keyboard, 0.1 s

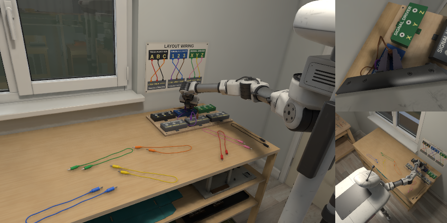R 191 555 1325, 27 74 62, 92 0 -39, 11. Base. Camera 616, 3 41 91, 100 -7 0

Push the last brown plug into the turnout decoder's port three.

> f1 q2 x11
